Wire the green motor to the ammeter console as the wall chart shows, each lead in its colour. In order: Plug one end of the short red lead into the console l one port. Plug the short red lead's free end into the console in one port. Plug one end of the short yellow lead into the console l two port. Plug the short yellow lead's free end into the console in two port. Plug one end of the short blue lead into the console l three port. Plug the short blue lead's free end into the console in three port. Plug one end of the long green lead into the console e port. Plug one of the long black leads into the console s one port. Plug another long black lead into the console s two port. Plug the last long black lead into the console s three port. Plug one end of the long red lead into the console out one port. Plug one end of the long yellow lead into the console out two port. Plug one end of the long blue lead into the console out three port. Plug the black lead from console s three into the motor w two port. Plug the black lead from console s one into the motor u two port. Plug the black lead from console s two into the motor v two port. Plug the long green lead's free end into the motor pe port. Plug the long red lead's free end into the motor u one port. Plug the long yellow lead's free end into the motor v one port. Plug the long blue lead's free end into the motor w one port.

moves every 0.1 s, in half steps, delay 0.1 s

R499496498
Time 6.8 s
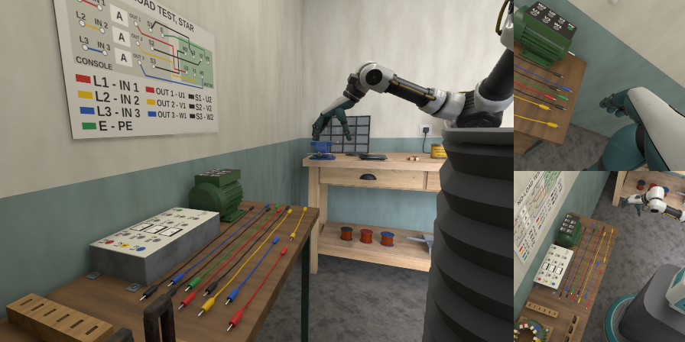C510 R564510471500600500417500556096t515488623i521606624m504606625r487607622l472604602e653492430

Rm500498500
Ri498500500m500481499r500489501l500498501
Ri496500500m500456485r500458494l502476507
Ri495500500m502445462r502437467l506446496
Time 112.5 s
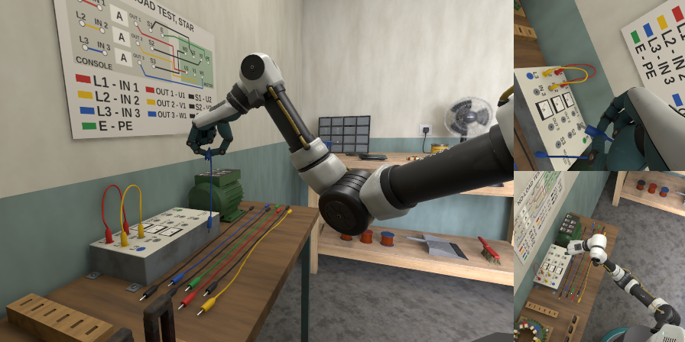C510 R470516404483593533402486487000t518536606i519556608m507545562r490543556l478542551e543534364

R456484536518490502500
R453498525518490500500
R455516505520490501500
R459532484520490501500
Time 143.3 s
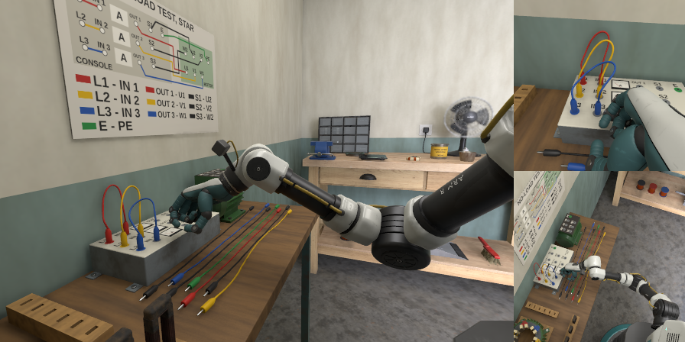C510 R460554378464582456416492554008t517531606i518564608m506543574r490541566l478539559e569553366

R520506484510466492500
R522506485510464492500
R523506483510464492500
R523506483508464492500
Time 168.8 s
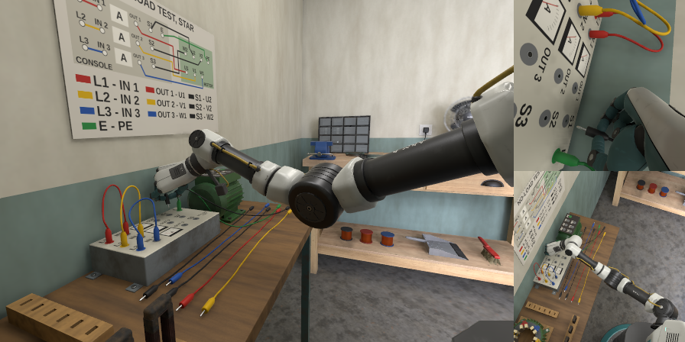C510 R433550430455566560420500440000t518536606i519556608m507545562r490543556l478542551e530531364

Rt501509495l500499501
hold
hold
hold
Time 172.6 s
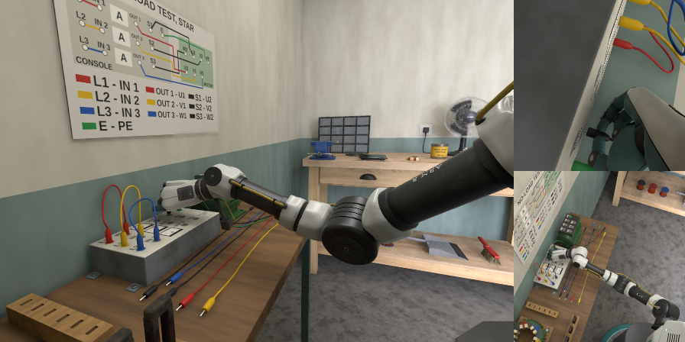C510 R435557427443541571421494439001t517535605i518558609m507545563r490543556l478542551e544547361

R502476500498500493500
R502468499493500486500t500499500i500502500
R502462499492500484500i500502500m500499505r500499502l500499501
R502466500492500484500t500505500i501494499m499499511r500497510l501497509
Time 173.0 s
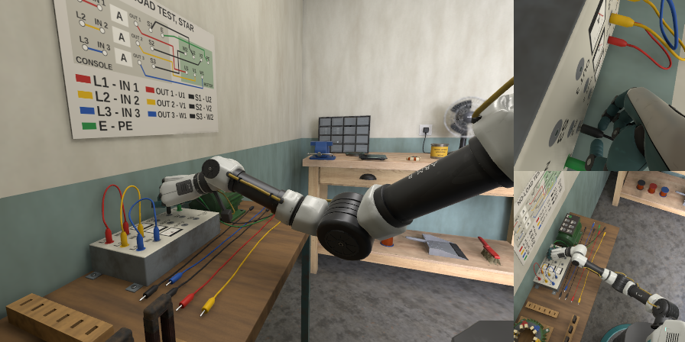C510 R435553427445547569421497439006t518531606i518560609m507545563r490543556l478542551e542545362

R502474500i501494499
R500484498497500495500t500504500
Rt500503500i501495500m500500502
R500492498i500495500
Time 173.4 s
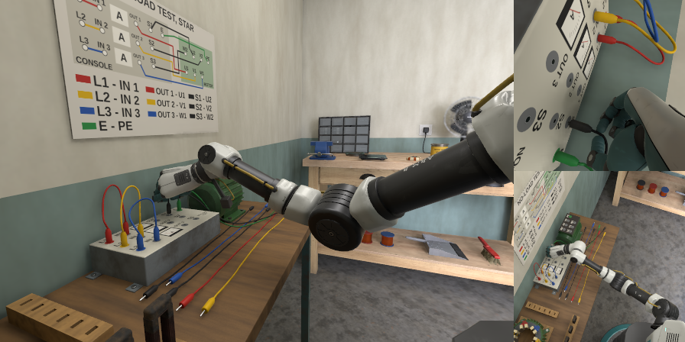C510 R435550428448553568421500439000t518536606i519555608m506544574r490540566l479539560e539541363

R503496497i500495499
R503500497t500503500i501495499
R502506499t500504500i501495498
R502512499t500505500i500499499
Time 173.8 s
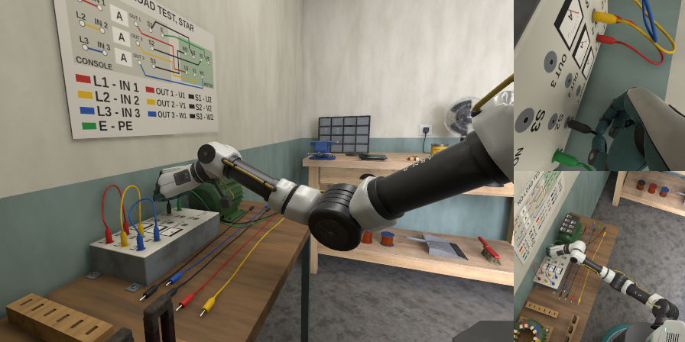C510 R435550428448552568421500439000t518537607i519552609m506543574r490540566l479539560e539541363

R500522498t500501499i500498499
R500530500t501511493i502488492m500500499r500501499l500501498
R496534499t504520485i505479484m500500497r500500497l500500497
R496536499t505526480i506475478l501500497
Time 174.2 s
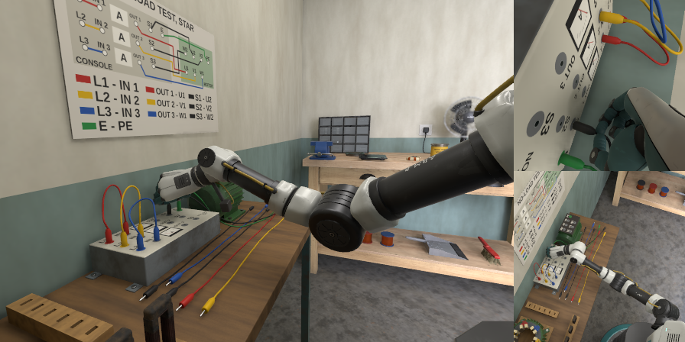C510 R434552428448552568421499439000t517541605i520550607m506543573r490540565l479539558e538541362

R500538502m500500497r500500497l501500497
R503546505i505477480m500500497r500500497
R502550507i506477480m500500497r500500497l500500498
R505554505m500500497r500500497l500500498
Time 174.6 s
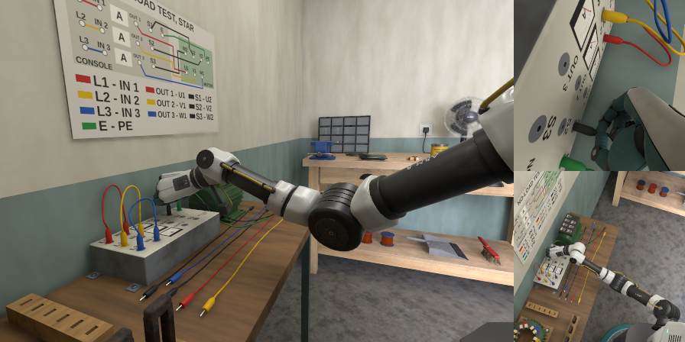C510 R434553428447551568421499439000t516542604i520550606m506544569r490540561l479539555e537541362

R505556503m500500497r500500497l500501498
Rm500500497l500501498
Rm500500497r500501498l500501498
Rm500500497
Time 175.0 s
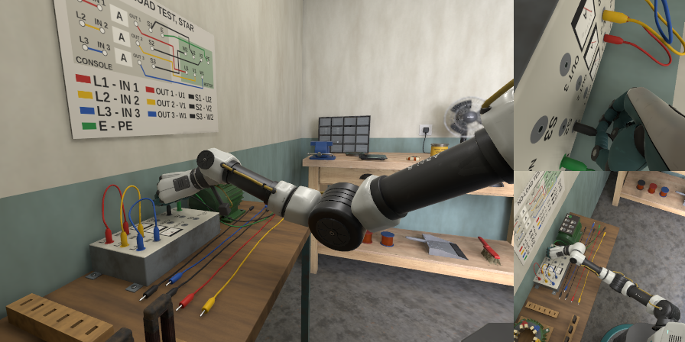C510 R434553428447550568420498439000t516542604i519550606m506544566r491540558l479540553e537541362

Rm500501498l500501499
Rr499501499l500501499
Rm500501499
R503550503t505520485i505479483m500501500
R503540503t503509495i502491493m500500502r500500502l500499501
R502526500t501494501i499507500m500500506r500499506l501498506
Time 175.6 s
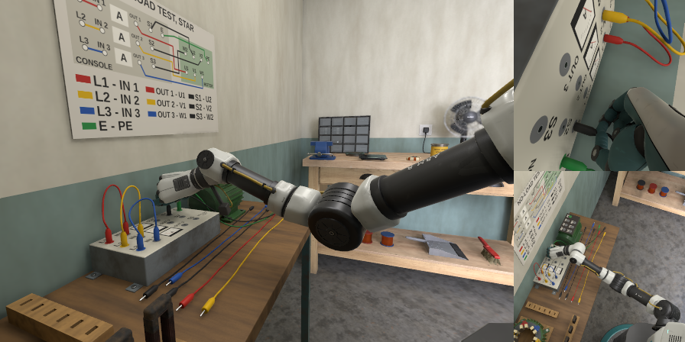C510 R434553428447551568420498439000t516542604i520550606m507545563r490541557l478541551e537541362

R503508497t501488504i498512502m500499507l501498508
R505496487t502486505i498514503
R511482480t503487505i498511502r500500502l500500503
R517470473t501497500i500503500m500500502r500500502
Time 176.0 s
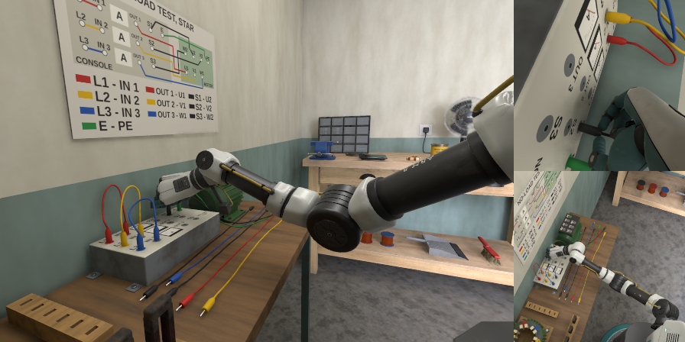C510 R434554427449553567420500439007t517531608i518563608m507544570r490540563l479539559e539542362

R522468470500500502500t500501499i500499500m500500504r500500502
R525472467494502499500r500500502
R528476464486506497500i500498500r500500502
R531484458479512495500t500501499
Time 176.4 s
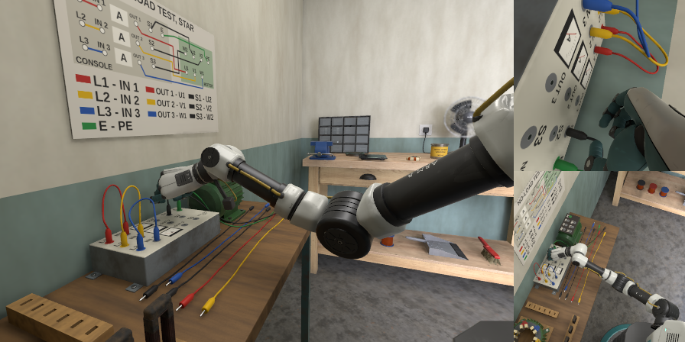C510 R438549422449554567420499440009t518530607i518564608m507544573r490540565l479539559e543545362

R534492453472516495500
R536500447467516494500
R534502447467516494500
R531502448467518494500
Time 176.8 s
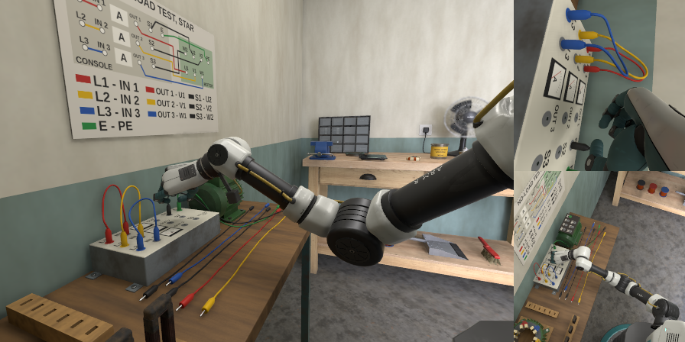C510 R446548411458569559414490450007t518531606i518563608m507544574r490540566l479539559e549549362

R531506448465518491500
R529506449465518491500
R527508451467516494500
R525508450467516494500
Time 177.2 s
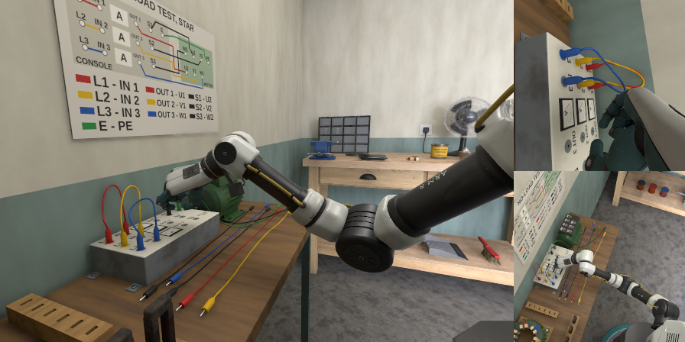C510 R452550402468582547408485463007t518531606i518563608m507544574r490540566l479539559e551551361

R524508452465518491500
R522508452465518491500
R520512453467518494500
R517514455467516494500
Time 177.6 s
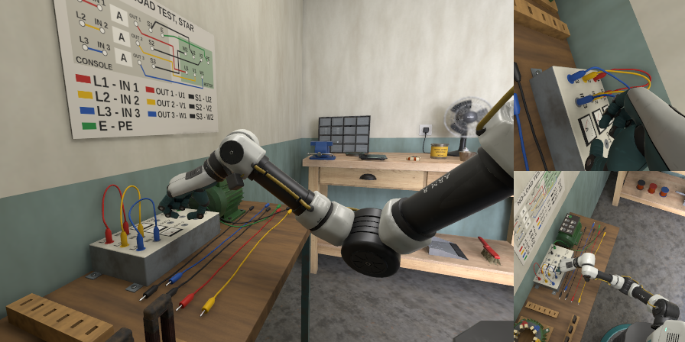C510 R456553392477593529404483478007t518531606i518563608m507544574r490540566l479539559e553553360

R515514454465516493500
R513512456465518493500
R513514456467518494500
R511516455467516492500
